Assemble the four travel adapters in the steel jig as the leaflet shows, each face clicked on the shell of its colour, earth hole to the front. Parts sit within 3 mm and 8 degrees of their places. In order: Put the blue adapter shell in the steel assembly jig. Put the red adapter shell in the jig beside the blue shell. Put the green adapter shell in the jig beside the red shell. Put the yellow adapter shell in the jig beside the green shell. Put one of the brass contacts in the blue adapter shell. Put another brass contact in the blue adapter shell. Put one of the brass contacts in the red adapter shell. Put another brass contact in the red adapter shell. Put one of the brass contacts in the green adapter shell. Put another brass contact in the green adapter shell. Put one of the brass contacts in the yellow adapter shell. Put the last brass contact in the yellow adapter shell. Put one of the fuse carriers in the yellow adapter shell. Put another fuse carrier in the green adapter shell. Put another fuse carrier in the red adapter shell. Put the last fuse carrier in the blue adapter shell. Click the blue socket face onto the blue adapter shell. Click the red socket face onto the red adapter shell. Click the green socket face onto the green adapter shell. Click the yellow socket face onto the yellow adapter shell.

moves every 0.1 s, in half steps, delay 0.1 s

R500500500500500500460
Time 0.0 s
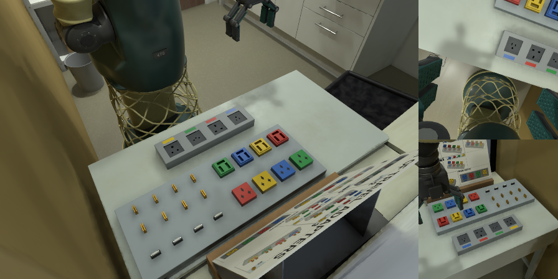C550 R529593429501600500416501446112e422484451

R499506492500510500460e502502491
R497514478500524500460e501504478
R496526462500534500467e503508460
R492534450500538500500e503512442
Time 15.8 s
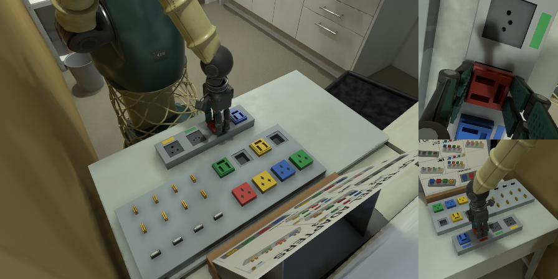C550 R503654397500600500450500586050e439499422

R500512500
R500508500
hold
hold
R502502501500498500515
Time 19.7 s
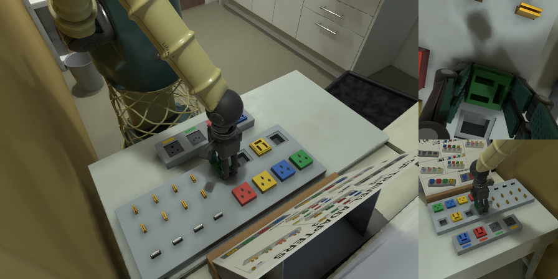C550 R506657357500600500450500586050e436511397

R500498500500500500490
R500498500500500500490
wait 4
R502474501
R498446506
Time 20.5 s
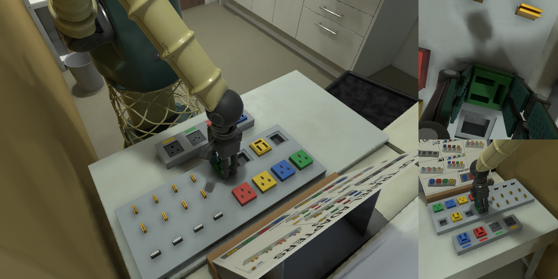C550 R506657357500600500450500586050e436511397

R480434527
R462440551e449452542
R451462570e448454546
R442484582e459458549
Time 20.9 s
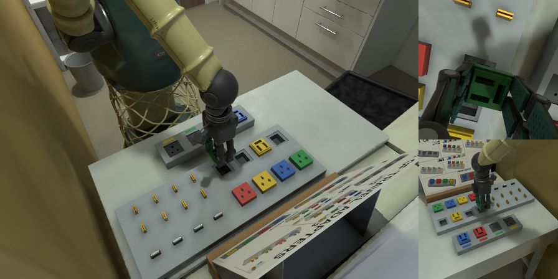C550 R502645362500600499450501586050e428503405

R439498586
R441506583
R454518566
R470524545
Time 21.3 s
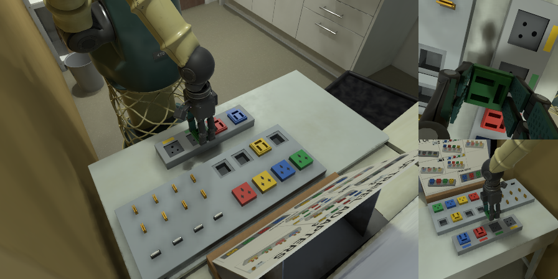C550 R489644380500600499450501586050e421494416

R486524522e502502494
R495516506e502506487
Re503504492
R500502500
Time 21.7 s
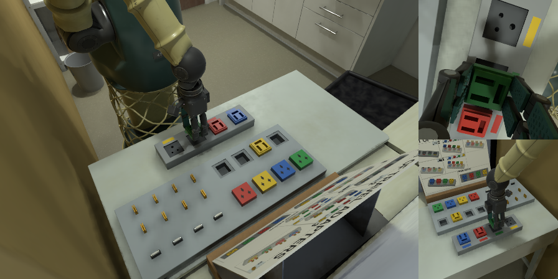C550 R485649386500600500450500586050e422494417

hold
hold
hold
R500504500
R502508501
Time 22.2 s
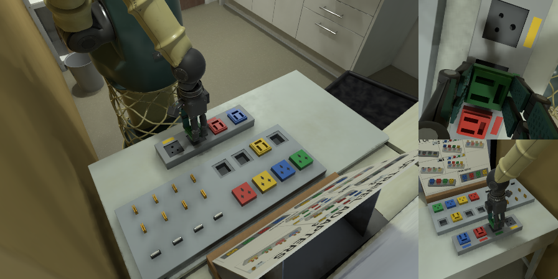C550 R485649386500600500450500586050e422494417

R502512501
R500512500
R500510500
R500510500
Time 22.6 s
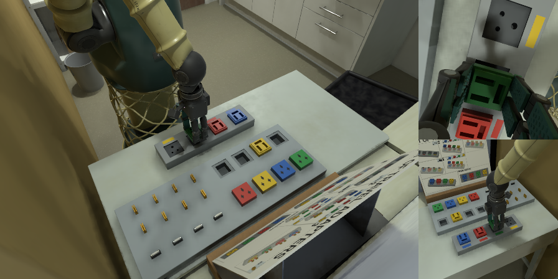C550 R485651386500600500450500586050e424495416

R500510500
R500512500
R499512502
R500512503
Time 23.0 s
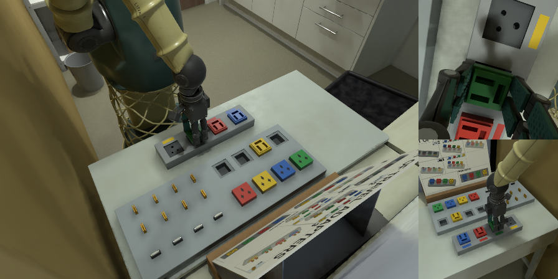C550 R485654386500600500450500586050e426496416

R502510501
R500510500
R500506500
R500502500
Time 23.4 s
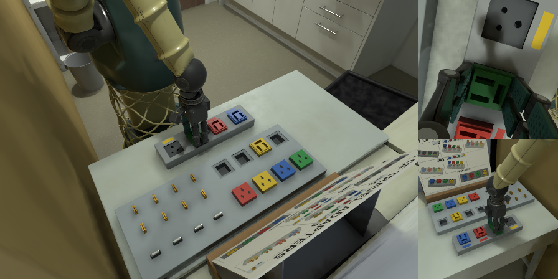C550 R485656386500600500450500586050e428497415

hold
hold
R500502500500500500514
hold
hold
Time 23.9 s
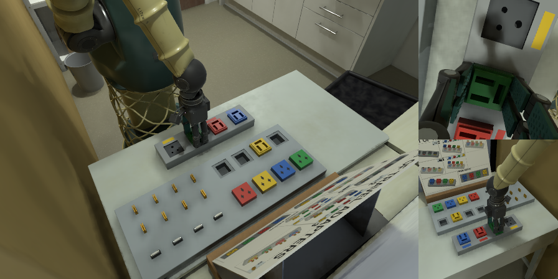C550 R485656386500600500450500586054e428497415

hold
hold
hold
R500484500
R506470499
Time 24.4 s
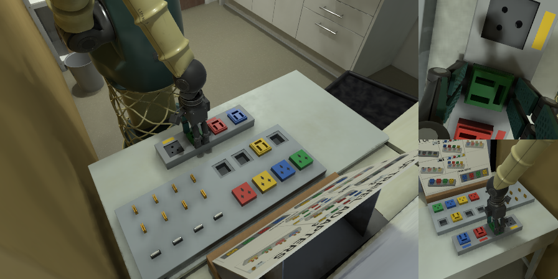C550 R485656386500600500450500586064e428497415

R526468495
R551478488e508506493
R575488483
R587494480
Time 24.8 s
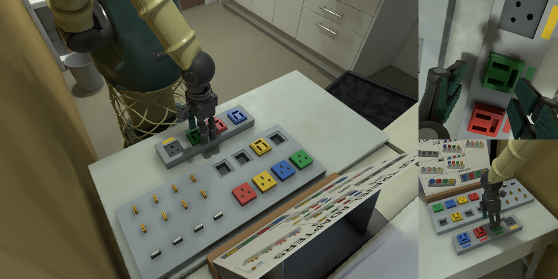C550 R493650384500600500450500586064e427496416

R591496481
R591500481
R593502479e550534482
R591502481
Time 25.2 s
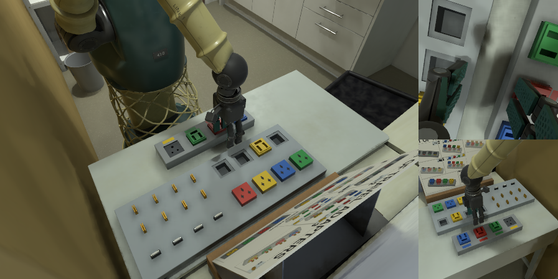C550 R513650380499600500450500586064e438502414

R590504479
R586506481
R569510484
R548514488
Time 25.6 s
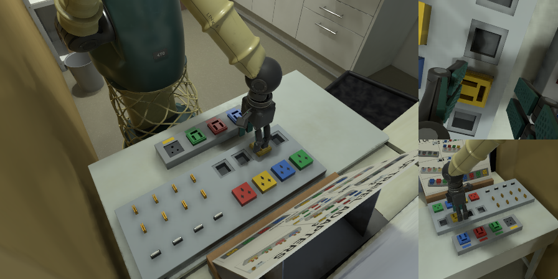C550 R531651375499600500450499586064e450511411

R524510495
R507502500
hold
hold
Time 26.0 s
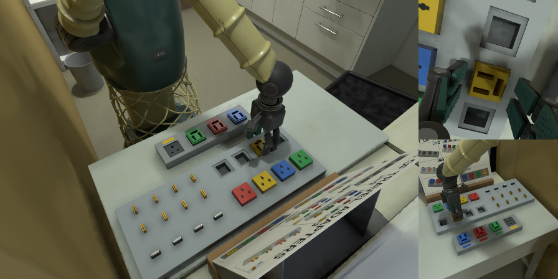C550 R536652374499600500450500586064e455514410

R500516500
R500528500
R500526500e505512486
R500514500e498506489
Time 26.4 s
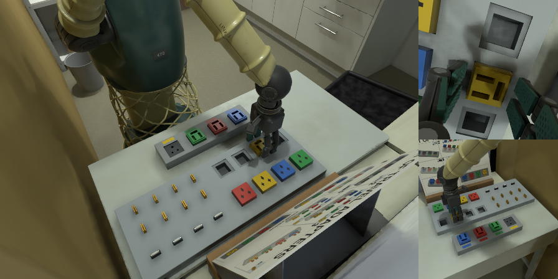C550 R536656374499600500450500586064e456516409

Re498502496
hold
R500500500500500500460
R500500500500500500460
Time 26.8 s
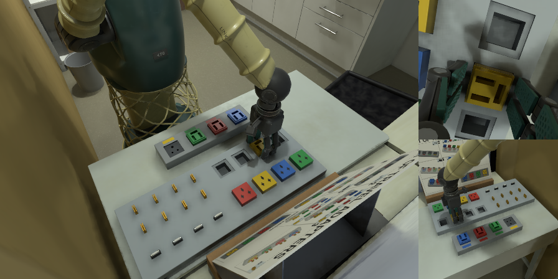C550 R536657374500600500450500586064e456517408

R499500502500500500460
R499498502500500500460
R500498500500500500490
R500500500500500500490
R500500500500500500490
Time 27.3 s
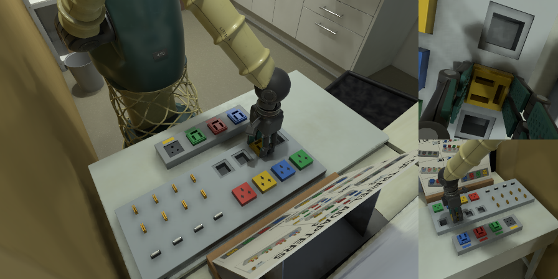C550 R536657374500600500450500586049e456517408

hold
hold
hold
hold
R502472501
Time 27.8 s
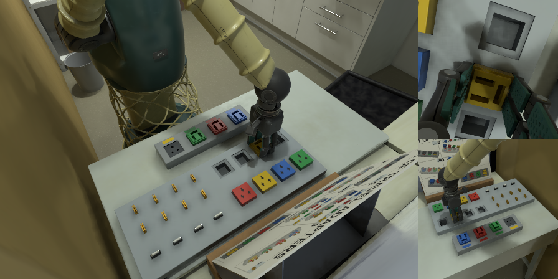C550 R536657374500600500450500586050e456517408

R494446501
R469436502
R437446501
R413464500e426454503
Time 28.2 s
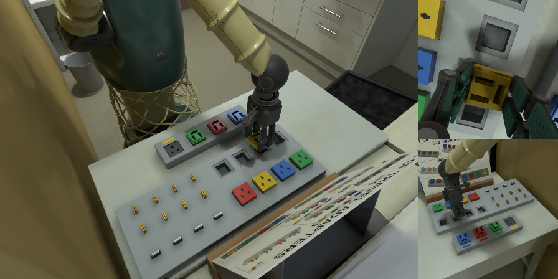C550 R532647375500600499450501586050e451511411

R402480502
R399494502
R399498502
R397500501e431472499
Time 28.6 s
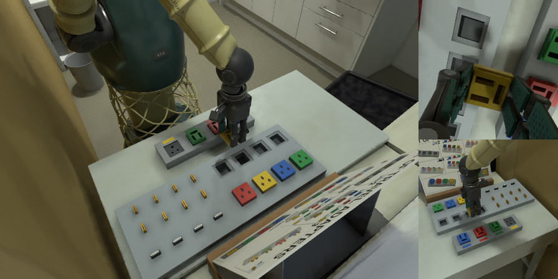C550 R511643375500600500450501586050e435502412

R396500500
R398500500
R399500502
R399502502e432480505
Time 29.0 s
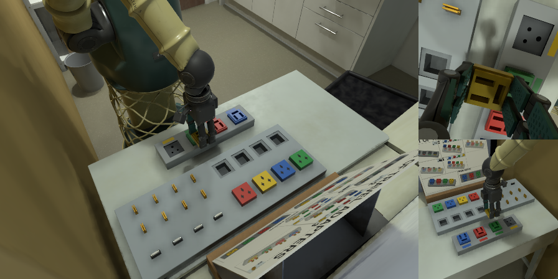C550 R488644375501600500450500586050e421496413

R403506500
R423518500
R449524502
R476522502
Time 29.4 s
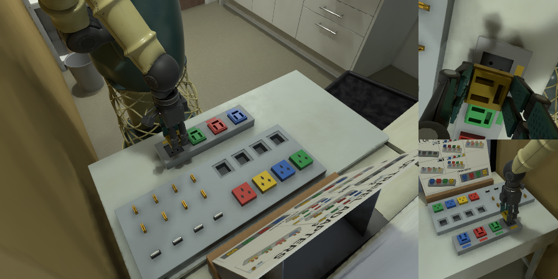C550 R470646376500600500450500586050e408493413

R493516500
hold
R500502500
hold
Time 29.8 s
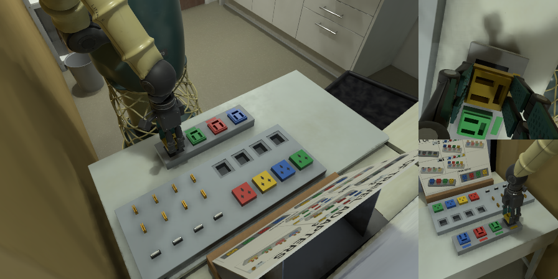C550 R468649376500600500450500586050e409493412

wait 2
R502502501
R500506500
R500510500
R501510498
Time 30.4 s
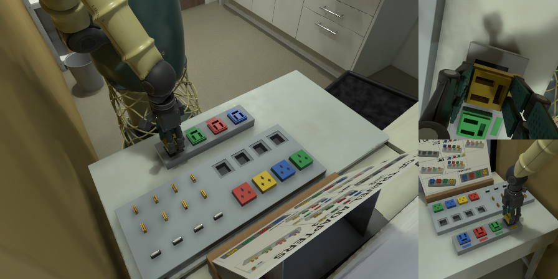C550 R467650376500600500450500586050e410494412

R500510500
R502510501
R502512501
R500512500
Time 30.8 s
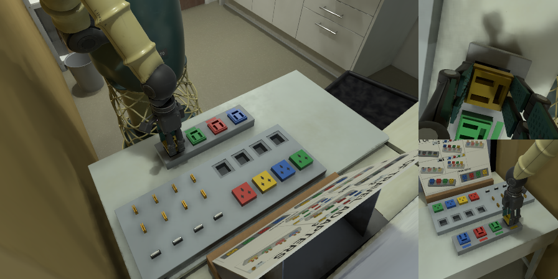C550 R468652376500600500450500586050e412494411

R500512500
R500510500e500506487
R500510500e500506487
R499510502e505504494
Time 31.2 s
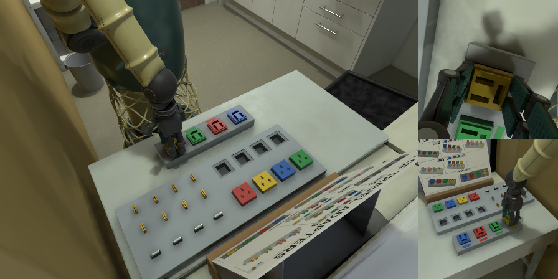C550 R468655376500600500450500586050e413496409

R499508502e507504498
Re507502498
hold
hold
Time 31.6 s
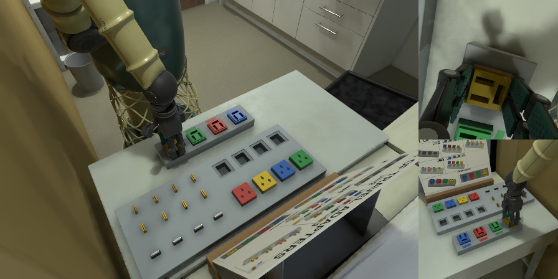C550 R468656376500600500450500586050e414496408

R500500500500498500515
R502500501500498500514
hold
R500500500
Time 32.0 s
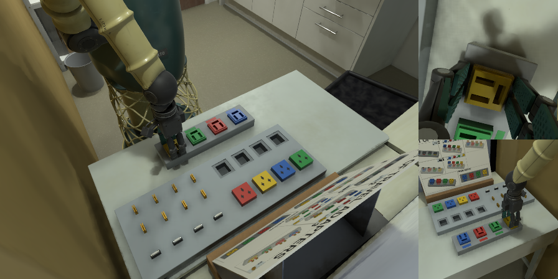C550 R468656376500600500449500586064e414496408

R500500500
hold
hold
R500484500
R502468497
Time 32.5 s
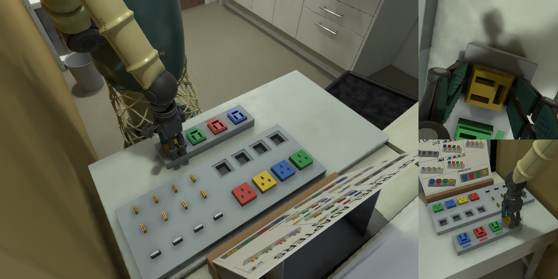C550 R468657376500600500449500586064e414496408

R511462478
R520466455500502500470
R531480431e489518467
R536492417
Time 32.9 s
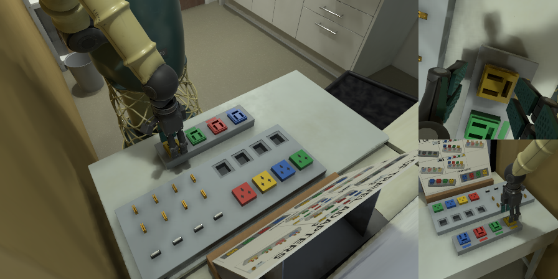C550 R470649371500600500449500586061e410495409

R538500411
R537504416
R530510435e515532456
R522514454e511526466
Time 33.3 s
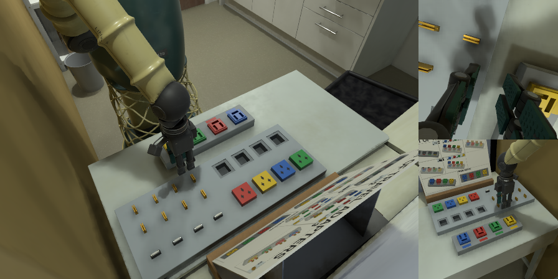C550 R478649352499600500450499586034e412502399

R511510476e507514483
Re505502496
hold
hold
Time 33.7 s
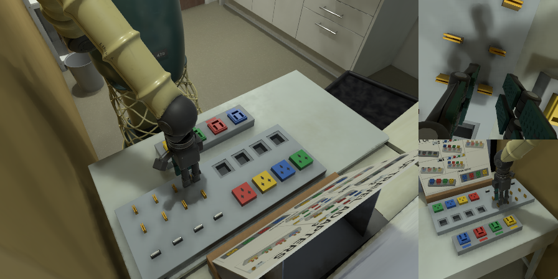C550 R480651346499600500450500586034e413506394

R500516500
R500530500
R500528500
R500514500
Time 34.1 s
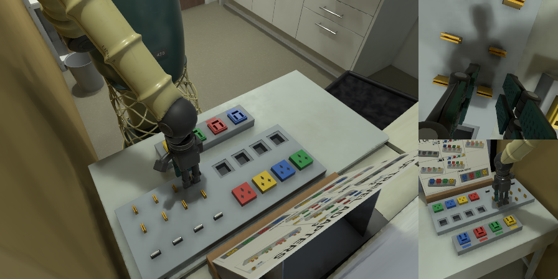C550 R480654346500600500450500586034e415507393

R500504500
hold
hold
R500498500501500498466
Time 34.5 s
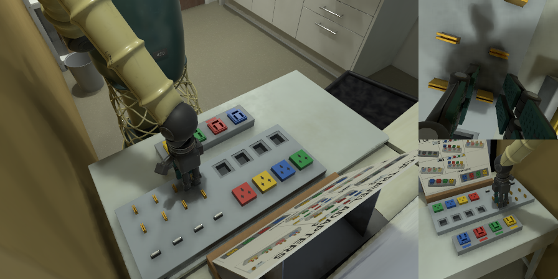C550 R480656346500600500450500586034e417508392

hold
hold
hold
hold
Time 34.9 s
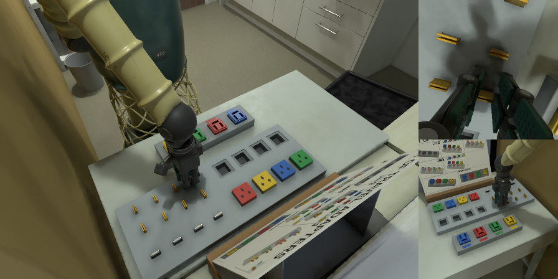C550 R480656346500600500450500586021e416508391

hold
R500484500
R502468504
R513454520
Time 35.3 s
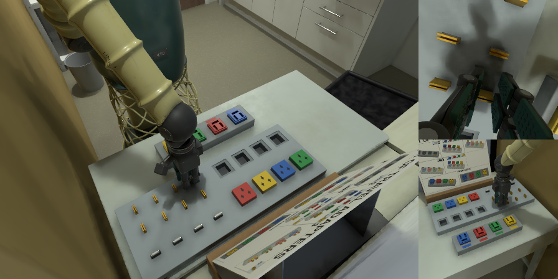C550 R480655346500600500450500586021e415507392

R526452542
R544464565499500502500e520474547
R557478582e534480548
R561492590e546484549
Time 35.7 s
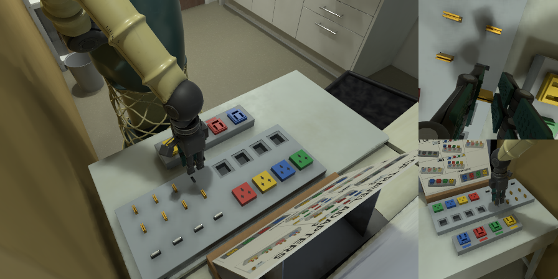C550 R486646354500600500450500586021e416502400

R561498592e548488546
R562500591e547492544
R562500591e547494544
R559500591e546496546
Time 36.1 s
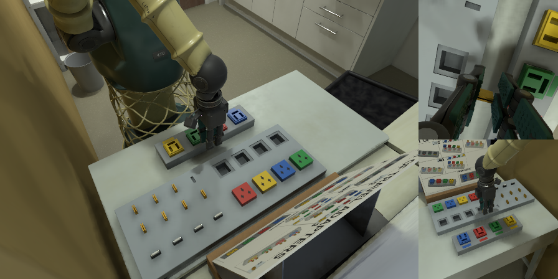C550 R499644374500600499450501586021e427499411

R561500592e546496546
R561502592
R560504587
R550508574
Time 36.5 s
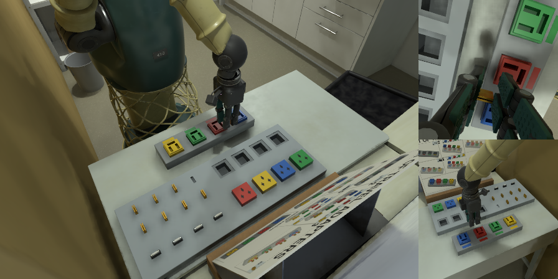C550 R513645393500600499450500586021e438498423

R535512553
R518516526e519510501
R507514508
R500508500
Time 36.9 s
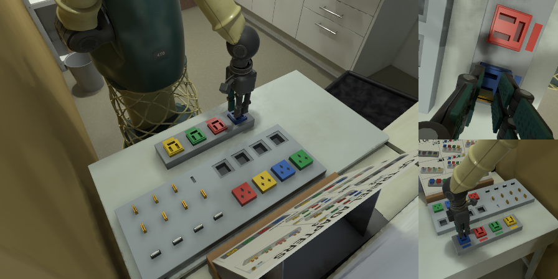C550 R521647405500600499450500586021e446499429

hold
hold
hold
hold
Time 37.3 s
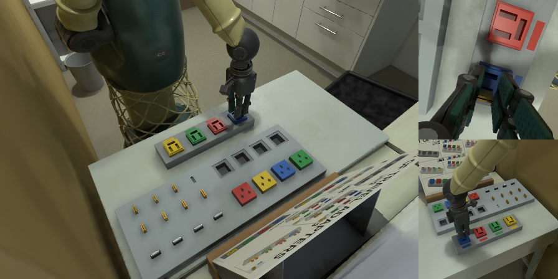C550 R521648405500600500450500586021e446500428

R500502500
R500506500
R498510499
R500512500500498500500
R499512502
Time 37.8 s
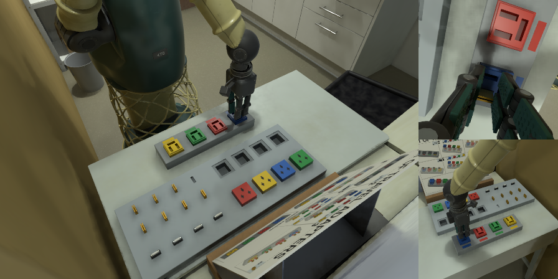C550 R521649405500600500450500586021e447500428

R500514500
R500512500
R500508500
hold
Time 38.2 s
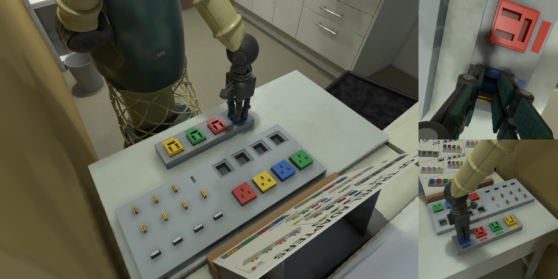C550 R521652405500600500449500586021e448501427

R500502500
hold
hold
R500502500500500500514
R500502500500500500513
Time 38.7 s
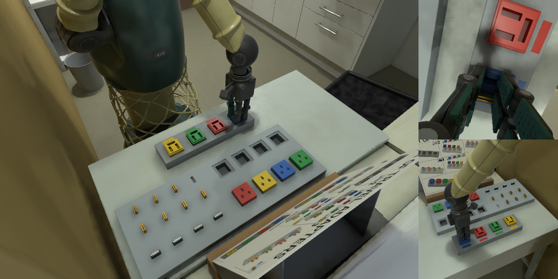C550 R521652405500600500449500586021e448501427

hold
hold
hold
hold
R502484501
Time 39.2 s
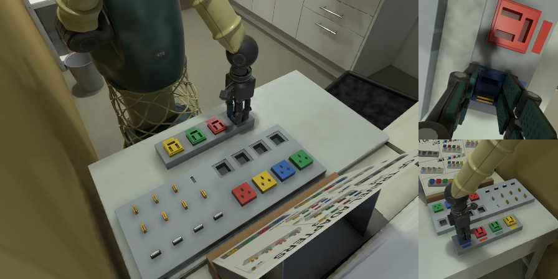C550 R521653405500600500449500586034e449502427

R498470496
R486474472
R474488444e471498466
R467496421e467504451
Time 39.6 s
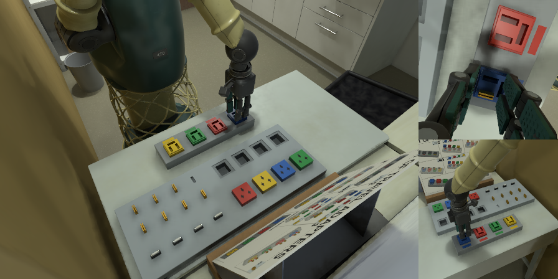C550 R519648403500600500449500586034e445500427

R461498411e463506445
R458498409e463508445
R459498407e465510449
R460500406e465512449
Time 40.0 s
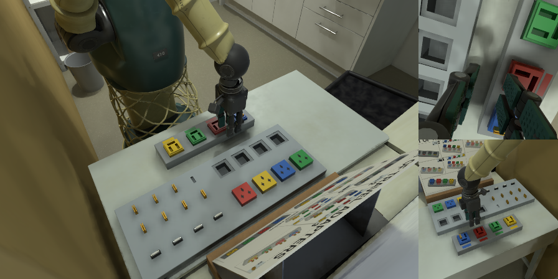C550 R511648385500600501449500586034e437501415

R459500407e464512451
R459498407e466514452
R461500409e467516453
R461500409e466518455
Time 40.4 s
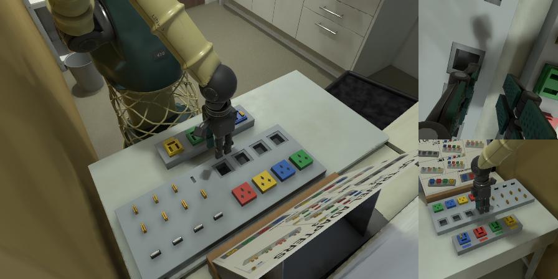C550 R502648364500600501449500586034e429504404

R459500407499502502500e466518455
R459502407e469520455
R461506411e471522459
R470514433e481522466
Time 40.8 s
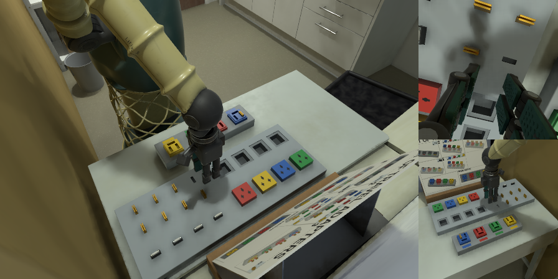C550 R493648344500600501450499586034e421508393

R480516453
R491510476
hold
hold
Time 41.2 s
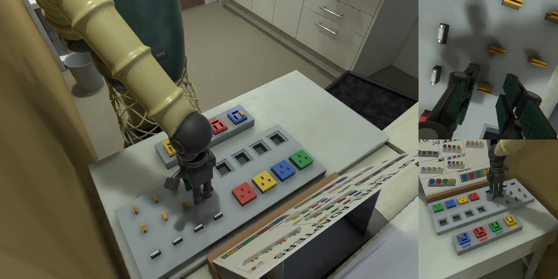C550 R488651333500600501450499586034e418512387

hold
hold
R500500500
R500508500
R500524500
